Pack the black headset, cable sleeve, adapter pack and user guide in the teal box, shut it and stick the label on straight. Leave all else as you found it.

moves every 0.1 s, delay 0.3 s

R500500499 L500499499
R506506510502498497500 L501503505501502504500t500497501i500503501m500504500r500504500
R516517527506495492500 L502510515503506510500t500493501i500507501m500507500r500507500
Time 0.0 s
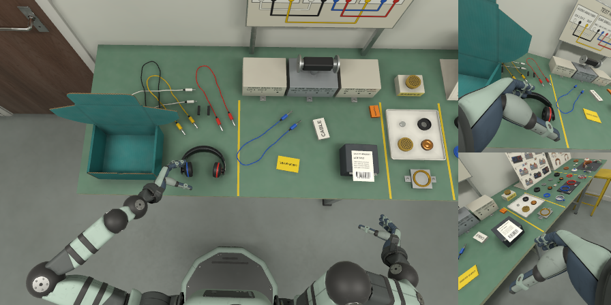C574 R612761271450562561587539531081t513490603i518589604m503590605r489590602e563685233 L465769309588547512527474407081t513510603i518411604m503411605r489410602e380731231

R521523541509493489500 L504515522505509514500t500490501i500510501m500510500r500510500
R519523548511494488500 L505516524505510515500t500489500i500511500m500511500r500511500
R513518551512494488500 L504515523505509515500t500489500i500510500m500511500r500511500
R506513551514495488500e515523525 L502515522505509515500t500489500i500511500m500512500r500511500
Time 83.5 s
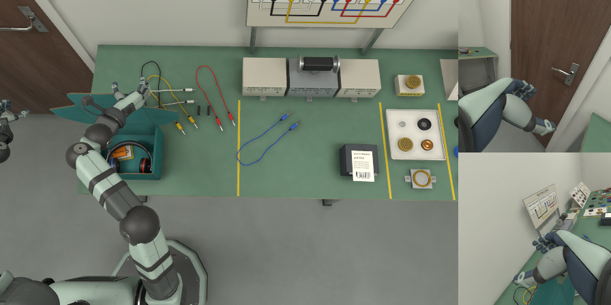C574 R428715367474534590596506526066t513500605i518578605m503578605r490579602e449698264 L321759365536555576590500457066t513500605i517421605m503421605r489421603e300719257

R500515480502502512500e510493493
R500512476504502516500e509490489
R499514475504502517500t496500499e508491489
R499519476504502517500t494500499e510495493
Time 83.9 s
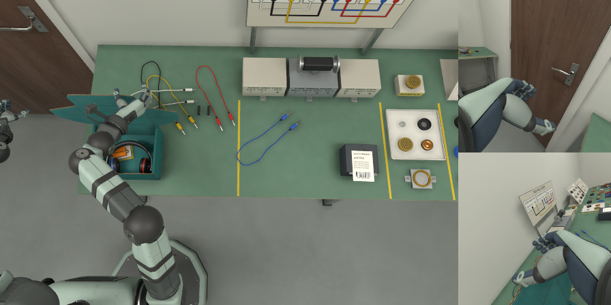C574 R428722362473530591596514524066t516500605i518578605m503578605r490579602e452696262 L321759365536555576590500457066t513500605i517421605m503421605r489421603e300719257

R498524478503502517500t492501500e508497496
R498530481503502517500t489502500e503498498
R498536484503503516500t485504500e500502503
R499540489501502511500t482508501
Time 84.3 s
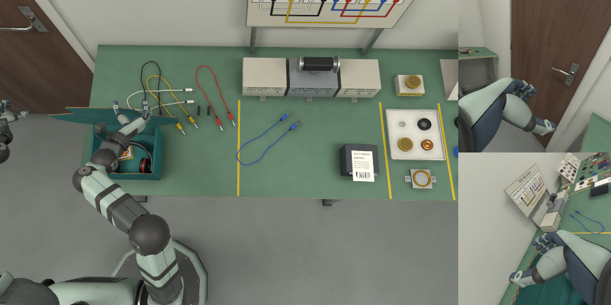C574 R427727352469516594590537523069t522497604i518578605m503578605r490579602e457693258 L321758365536555576590500457066t513500605i517421605m503421605r489421603e300719257

R500538495500501504500t482509500
R502532497t487507500
R503526496t491506500
R503524498t494505500
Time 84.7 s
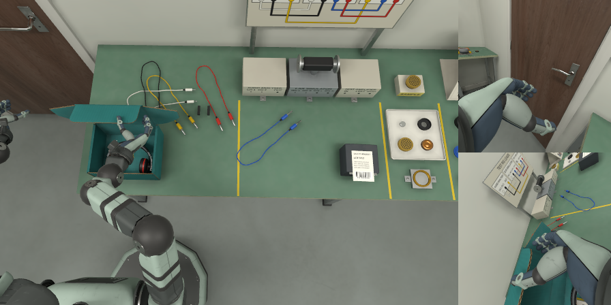C574 R427740347469508595583551522067t512499604i518578605m503578605r490579602e458694260 L321759365536555576590500457066t513500605i517421605m503421605r489421603e300719257

R503524502t497505500
R502524507t499505500
R502522510t500505500
R502516507t501505501
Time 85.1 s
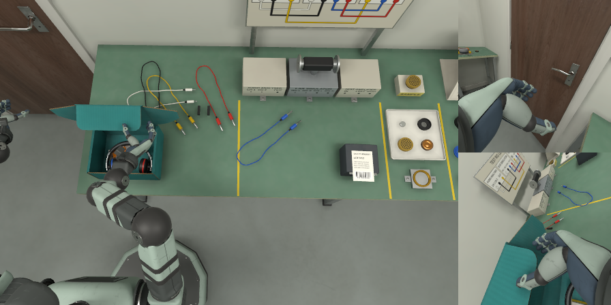C574 R427750347469508595583551523066t507500604i518578605m503578605r490579602e456698264 L321758365536555576590500457066t513500605i517421605m503421605r489421603e300719257

Rt501504501
Rt501504501
hold
Rt501503500
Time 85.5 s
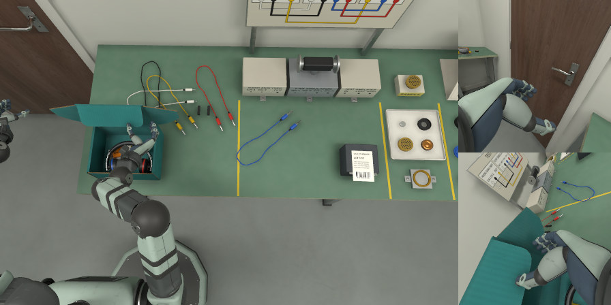C574 R427757350469508595583551523065t510501604i518578605m503578605r490579602e454701268 L321759365536555576590500457066t513500605i517421605m503421605r489421603e300719257

hold
hold
Rt500503500
R509499493 L509493500500497500500
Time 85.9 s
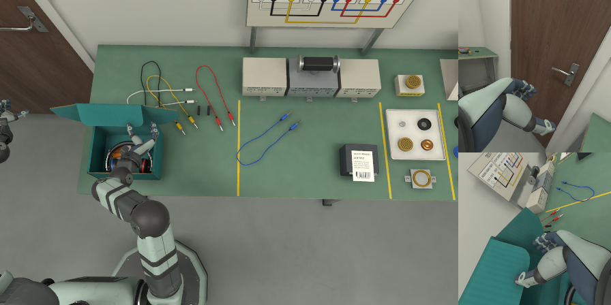C574 R427757350470508595583550522065t512501605i518578605m503578605r490579602e454701268 L321759365536555576590500457066t513500605i517421605m503421605r489421603e300719257

R523497479500500499500 L525481504500491500500
R539496472e523482481 L537479506500487500500
R550498478499500499500e530484480 L539493505500487500500
R552499491498500497500t500499500 L532510504500488500500
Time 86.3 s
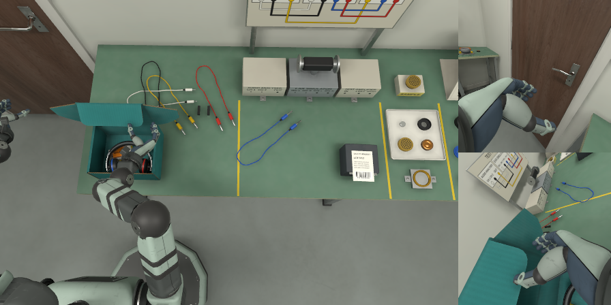C574 R430756347470509595584550522065t513501604i518578605m503578605r490579602e457699266 L324756366532555577593500462066t513500605i517421605m503421605r489421603e305716260

R550499504495500493500t500497500 L526522505500489500500
R550499512493500489500 L520523505500492500500
R551499515493500487500 L511513502500496500500
R549498515493499487500
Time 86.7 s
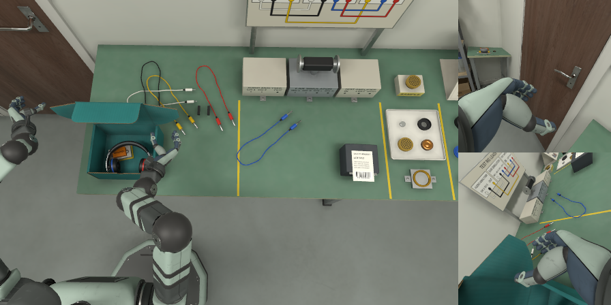C574 R452756342470513595586546521064t512502605i518578605m503578605r490579602e472695259 L338758369518555582598500479066t513500605i517421605m503421605r489421603e323714272

R543497515492499486500
R535497517491500486500
R524499519491500485500
R514500521491500484500
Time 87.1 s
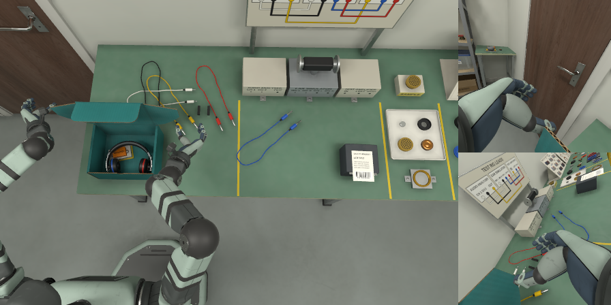C574 R472756349474529592593531517066t512500605i518578605m503578605r490579602e485697255 L341761370515555582598500482066t513500605i517421605m503421605r489421603e328715275

R504499521491500484500
R497499521491500485500
R490500520493500488500
R484503518495500491500
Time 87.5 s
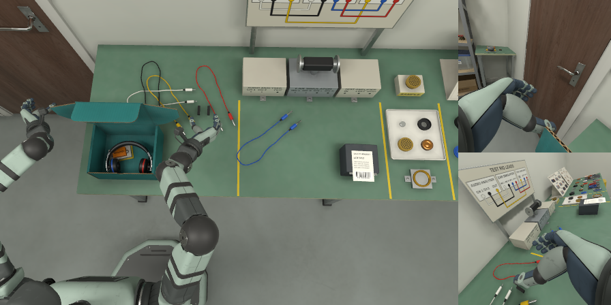C574 R480757358482546587598512514066t512500605i518578605m503578605r490579602e480699260 L341761370515555582598500482066t513500605i517421605m503421605r489421603e328715275

R476506517
R477506513
R488503506500500500500
hold
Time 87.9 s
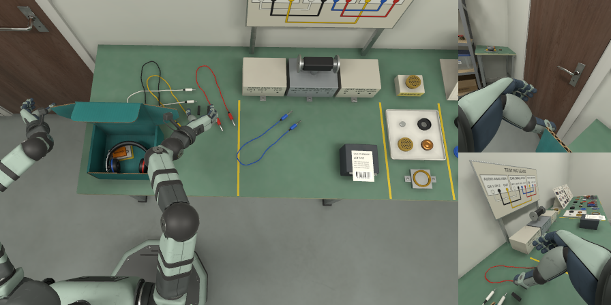C574 R473758366489555583599500514066t512500605i518578605m503578605r490579602e468702268 L341761370515555582598500482066t513500605i517421605m503421605r489421603e328715274

R501498498
hold
hold
hold
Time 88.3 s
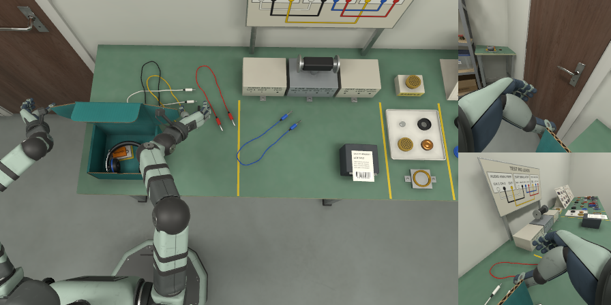C574 R470759368489555583599500513066t512500605i518578605m503578605r490579602e466704269 L340761370515555582598500482066t513500605i517421605m503421605r489421603e328715274

R499499499 L498500499
R499498498
R499498498 L499499498
hold
hold
